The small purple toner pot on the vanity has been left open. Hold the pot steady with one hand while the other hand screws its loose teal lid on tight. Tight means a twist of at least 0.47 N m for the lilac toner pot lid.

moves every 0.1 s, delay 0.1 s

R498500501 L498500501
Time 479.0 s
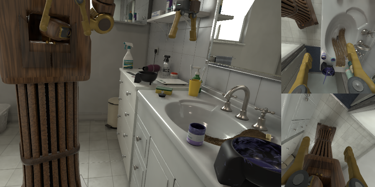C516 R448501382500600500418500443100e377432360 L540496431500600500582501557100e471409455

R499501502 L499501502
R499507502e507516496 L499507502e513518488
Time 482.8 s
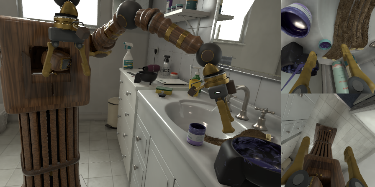C516 R449531383500600500418500443100e377462360 L573557374539590482543499590071e486479423

hold
hold
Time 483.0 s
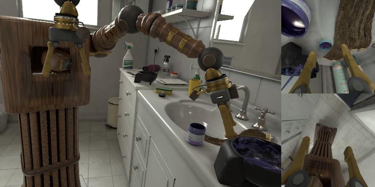C516 R449530383500600500418500443100e377462360 L574559372539590482543499590071e488482422

hold
hold
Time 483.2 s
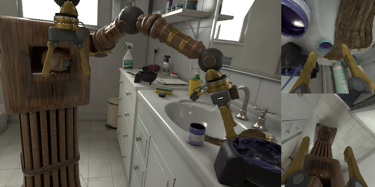C516 R448530383500600500418500443100e377462360 L574559372540590481543499590071e489483422

hold
hold
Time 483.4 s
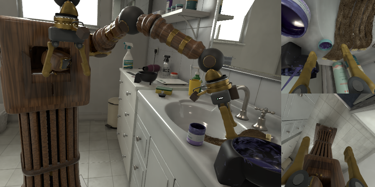C516 R448531383500600500418500443100e377462360 L574559372540590481543500590071e489483422

L497498504
hold
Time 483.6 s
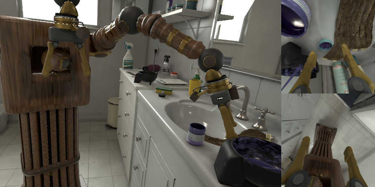C516 R448531383500600500418500443100e377462360 L574559372540590481543500590071e489483422

hold
hold
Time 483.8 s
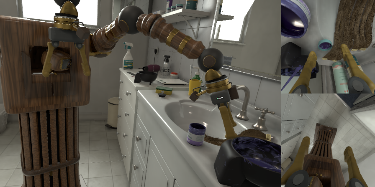C516 R448531383500600500418500443100e377462360 L574559372540590481543500590071e488482422

hold
R499499501 L500502499
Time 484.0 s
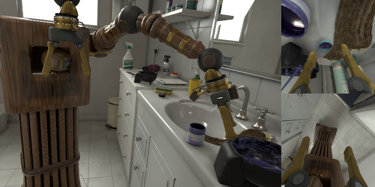C516 R448531383500600500418500443100e377462360 L574559372540590481543500590071e488482422

L502506496
L505514493
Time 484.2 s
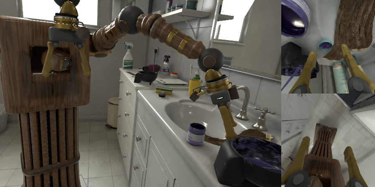C516 R448530383500600500418500443100e377462360 L574560372540590481543500590071e488483422

L506519492499499501500
L506521493
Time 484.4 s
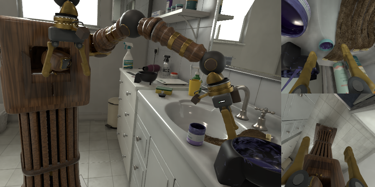C516 R448530382500600500418500443100e377462360 L575562370540590481543499590071e490486422

L505520496
L503516499
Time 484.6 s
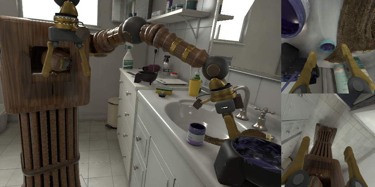C516 R448530382500600500418500443100e377462360 L577566368539590482543500590071e492491422

L501511502
L499506504
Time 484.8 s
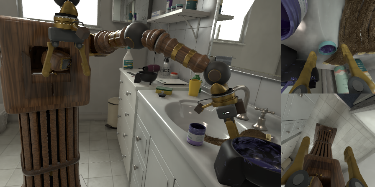C516 R448530382500600500418500443100e377462360 L578569367539590482543500591071e494495422

hold
hold
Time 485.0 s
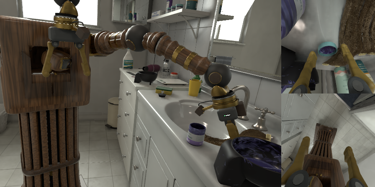C516 R448530382500600500418500443100e377462360 L579570367539590481543500590071e495497422

L495499505500500500475
hold
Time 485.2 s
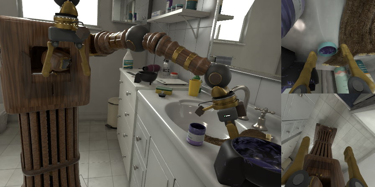C516 R448530382500600500418500443100e377462360 L579570367539590481543500590071e496497422

hold
hold
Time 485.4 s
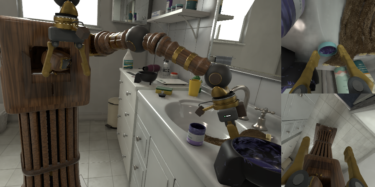C516 R448530382500600500418500443100e377462360 L579570367539590482543500590053e496498422

hold
L495498507499500500493
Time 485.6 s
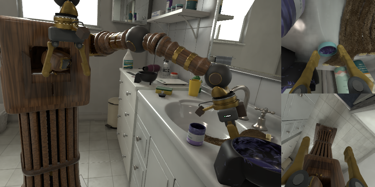C516 R448530382500600500418500443100e377462360 L579570367539590482543500590053e496498422

hold
hold
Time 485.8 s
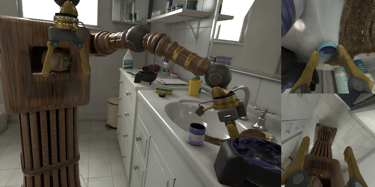C516 R448530382500600500418500443100e377462360 L579570367539590482543500590053e496498422

hold
hold
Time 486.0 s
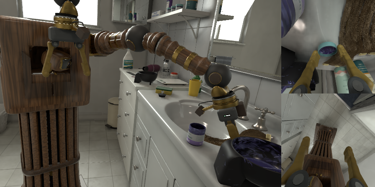C516 R448530382500600500418500443100e377462360 L579570367539590481543500590053e496497422

R501499502501500498476 L494495506
R503499501504500495500 L492489506
